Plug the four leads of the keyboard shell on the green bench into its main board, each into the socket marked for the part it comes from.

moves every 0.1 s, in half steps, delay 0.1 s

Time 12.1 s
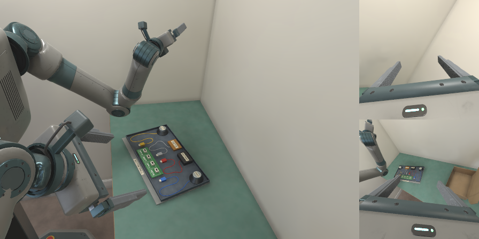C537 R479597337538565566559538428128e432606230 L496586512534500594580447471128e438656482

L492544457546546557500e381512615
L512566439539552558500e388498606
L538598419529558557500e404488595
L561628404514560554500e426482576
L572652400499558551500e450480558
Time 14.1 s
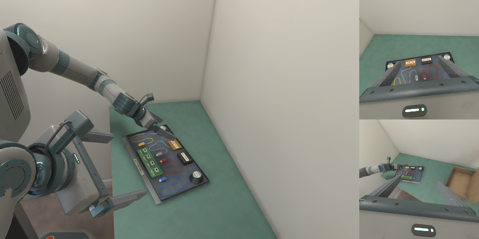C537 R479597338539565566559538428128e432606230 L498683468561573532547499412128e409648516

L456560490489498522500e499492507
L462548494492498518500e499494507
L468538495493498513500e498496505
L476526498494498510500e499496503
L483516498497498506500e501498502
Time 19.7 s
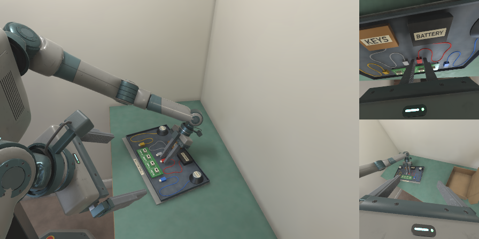C537 R479597338539565566559538428128e432606230 L496725464449582472548500412028e449644485

L497498499501500497471
hold
hold
L498498501500500500500
hold
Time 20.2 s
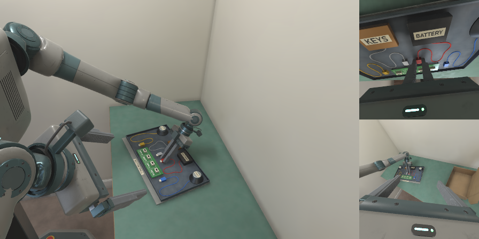C537 R479597338538565566559538428128e432606230 L496725463450582473548500412017e448644486

hold
hold
hold
L496484500506500490500
L496470500512500480500e453506556
L494458501516500468500e431508582
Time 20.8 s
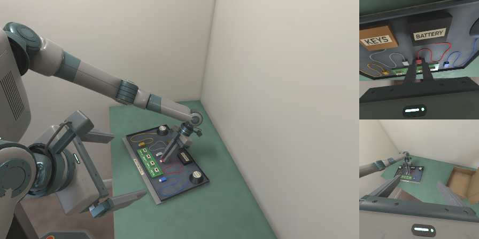C537 R479597337538565566559538428128e432606230 L497725463450582473548500412017e448644486

L491450500520500461500
L487450501521500459500
L485452502522500458500
L484456500522500458500
L479460500524500457500
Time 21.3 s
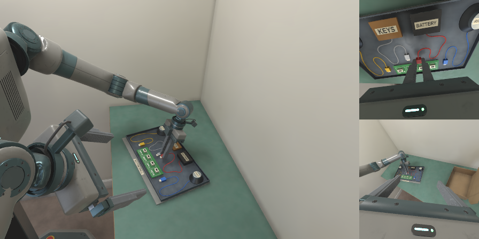C537 R479597338538565566559538428128e432606230 L495717464472595486548501412017e434645502

L478466501523500455500
L473472501523500455500
L471478502523500455500
L469482501524500457500
L465488503524500457500
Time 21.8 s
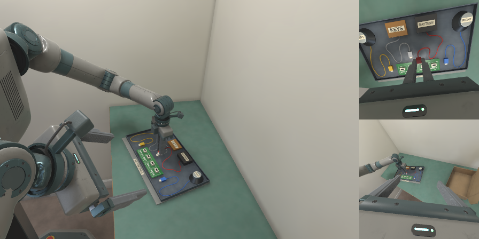C537 R479597338538565566559538428128e432606230 L491711464504600503548501412017e418645514

L463492504524500457500
L463494503525500454500
L461496504525500454500
L463500503525502454500
L463502503525502454500
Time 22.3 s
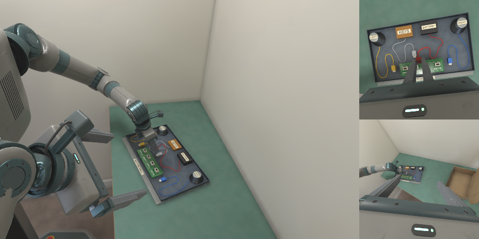C537 R479597338538565566559538428128e432606230 L485710465530594518549501413017e408647517

L465506503526500456500
L465510503526500456500e440530490
L470518503525500454500e442532482
L474526503525500454500
L480530502522500458500
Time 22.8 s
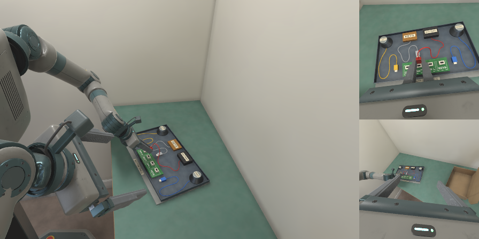C537 R479597338538565566559538428128e432606230 L478712466557575533549501413017e394654515

L489532501521502463500
L494524501515502473500
hold
L497506499
hold
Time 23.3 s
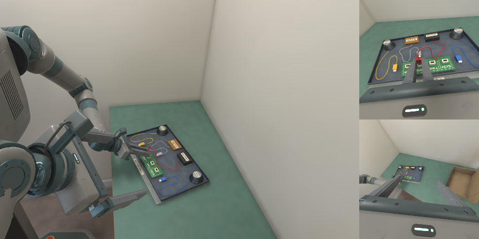C537 R479597338539565566559538428128e432606230 L477717466571559540548501412017e388659512

hold
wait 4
L498500501
L498504501499500498500
L499506503
L498510501
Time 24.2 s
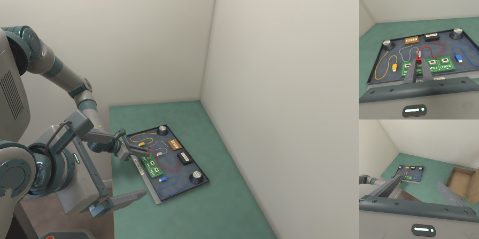C537 R479597338539565566559538428128e432606230 L477718466571558540548501412017e388659511

L498510501
L498510501
L498512501
L497514499
L497516499
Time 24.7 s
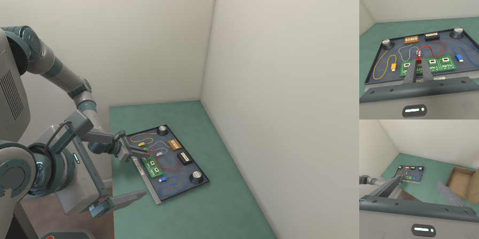C537 R479597337539565566559538428128e432606230 L477719466572557540548500412017e387659511

L496520500
L497520502
hold
hold
hold
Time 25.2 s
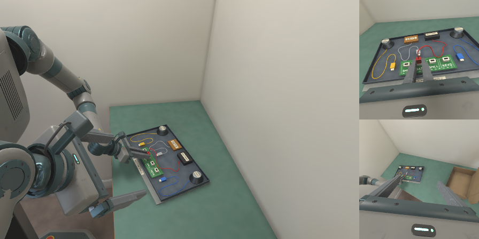C537 R479597337539565566559538428128e432606230 L477721466572556540548500412017e387660510

L497504502
L497498502
L497496502
hold
hold
hold
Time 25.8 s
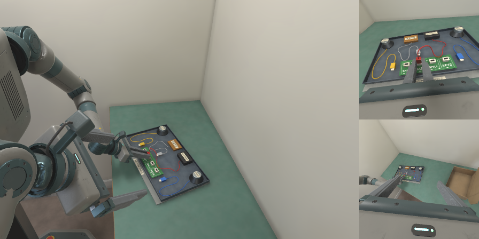C537 R479597338538565566559538428128e432606230 L477721466572558539548500412017e387660510

L496496500500498500512
hold
hold
hold
hold
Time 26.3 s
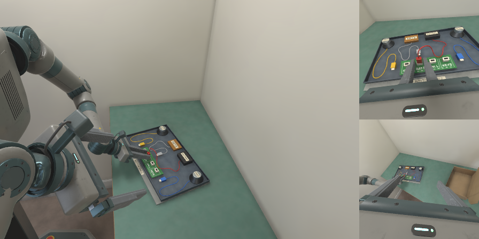C537 R479597338539565566559538428128e432606230 L477720466571558540549500413029e387660510

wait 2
L488478495492500511500e513484516
L478458489486500524500e523472529
L473442488479500537500
L475438489478500542500
L484442493476500543500
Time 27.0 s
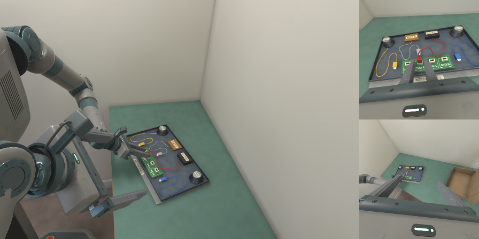C537 R479597338539565566559538428128e432606230 L475716465566566537549500413029e389657513

L496444497474502544500
L510450506474502544500
L518456513475502546500
L528464517475500546500
L533472518475500546500
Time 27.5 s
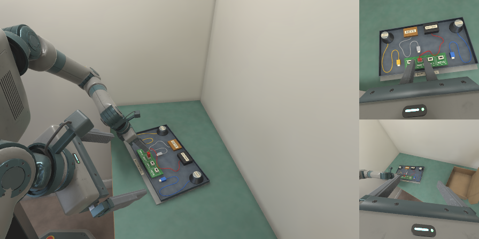C537 R479597338539565566559538428128e432606230 L475706465541588523548501412029e401646520

L536478519474500544500
L539484521474500544500
L540490523474500544500
L543494524474500544500e568474490
L543500524474500544500
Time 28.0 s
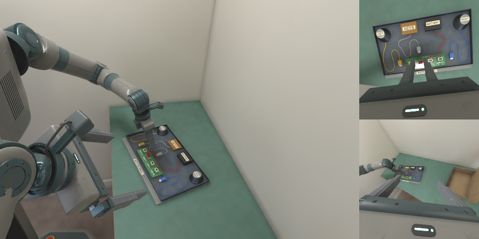C537 R479597338539565566559538428128e432606230 L482703470513599508548501412029e412640521

L540504523474500544500
L539512520473500542500
L536518519475498541500
L530528517475500541500
L524536514476500543500
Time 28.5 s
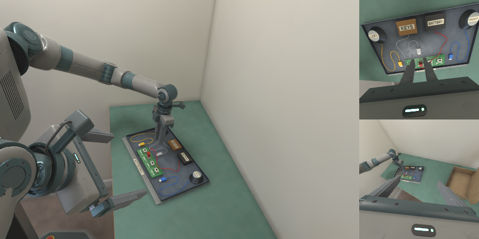C537 R479597338539565566559538428128e432606230 L490705474483598491548500412029e425639515

L518548511476500543500
L510556506476500543500
L504560503479500539500
L497556499482500533500
L495540498488500523500
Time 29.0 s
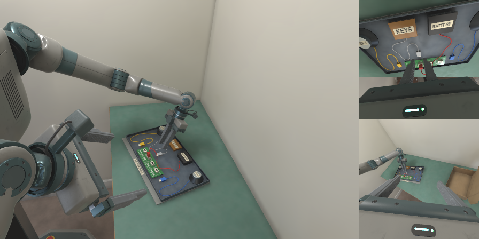C537 R479597338539565565558538428128e432606230 L494715475456586475548499412029e441640500

hold
hold
hold
hold
hold
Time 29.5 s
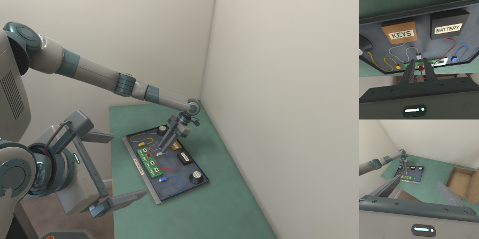C537 R479597338539565566559538428128e432606230 L493719475450582472548500412029e445640496

L494518497
L487534493
L483544491
L484538493
L489524497
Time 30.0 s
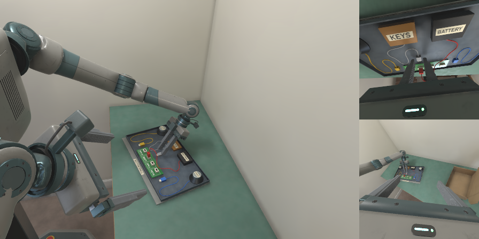C537 R479597338538565566559538428128e432606230 L492723474450582472548500412029e444642494

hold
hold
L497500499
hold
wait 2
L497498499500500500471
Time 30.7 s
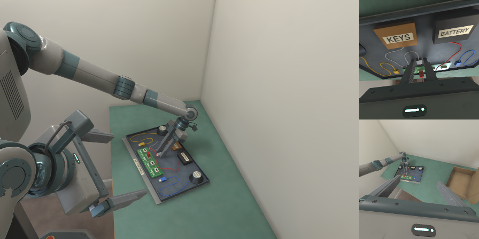C537 R479597338539565566559538428128e432606230 L491726474450582472548500412029e444643493

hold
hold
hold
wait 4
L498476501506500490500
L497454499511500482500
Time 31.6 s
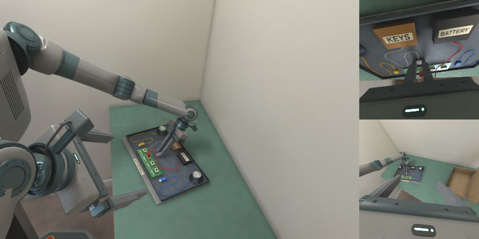C537 R479597338538565566559538428128e432606230 L491726474450582472548500412017e444643494

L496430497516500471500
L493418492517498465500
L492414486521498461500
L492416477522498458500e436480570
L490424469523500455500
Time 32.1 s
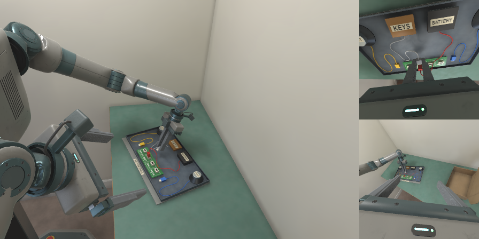C537 R479597338538565566559538428128e432606230 L491712472471594485549501413017e430642509

L488434463523500455500
L486446455523500455500
L486458450523500455500
L484470443523500455500
L484480438525500454500
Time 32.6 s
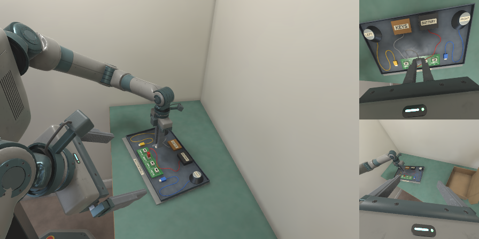C537 R479597338538565566559538428128e432606230 L489702464500600501549500413017e421641516

L484490434525500454500
L484496431525500454500
L484504434525500454500
L485510435525500454500
L486524442525500454500
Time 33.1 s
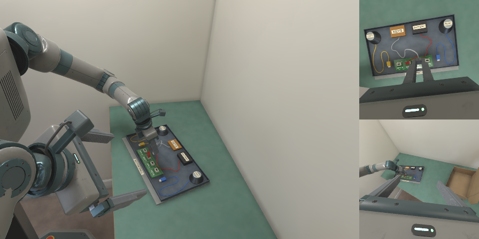C537 R479597338538565566559538428128e432606230 L486702452530594517549500413017e418649510

L486534446526500451500
L489546456526500451500
L492552465526500451500e467556450
L501558481526502451500
L508558493525502454500
